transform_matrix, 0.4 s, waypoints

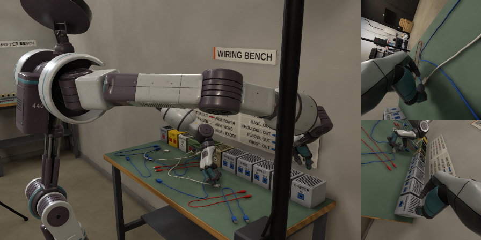R 762 -583 206, 37 -10 -92, 27 96 0, 14, tips 21 34 153, 23 83 155, 8 54 93. L 630 -223 25, 27 -49 -83, 86 51 -2, 14, tips 24 -34 133, 26 -83 135, 9 -55 93. Base. Camera -370 -1276 739, 58 77 -27, 80 -60 -2
right matrix: -0.889 0.270 0.369 0.762 0.249 0.963 -0.104 -0.583 -0.383 -0.001 -0.924 0.206; gripper: 0.014; thumb: 0.021 0.034 0.153; index: 0.023 0.083 0.155; middle: 0.008 0.054 0.093
left matrix: -0.438 0.858 0.268 0.630 0.708 0.513 -0.486 -0.223 -0.554 -0.024 -0.832 0.025; gripper: 0.014; thumb: 0.024 -0.034 0.133; index: 0.026 -0.083 0.135; middle: 0.009 -0.055 0.093
base: 0.000 0.000 0.000

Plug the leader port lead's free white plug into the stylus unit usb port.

right matrix: -0.887 0.270 0.375 0.763 0.250 0.963 -0.102 -0.583 -0.389 0.003 -0.921 0.206; gripper: 0.013; thumb: 0.022 0.034 0.153; index: 0.023 0.082 0.155; middle: 0.008 0.054 0.092
left matrix: -0.438 0.858 0.268 0.630 0.708 0.513 -0.486 -0.223 -0.554 -0.023 -0.832 0.011; gripper: 0.011; thumb: 0.025 -0.034 0.133; index: 0.025 -0.081 0.135; middle: 0.008 -0.055 0.093
base: 0.000 -0.001 -0.001
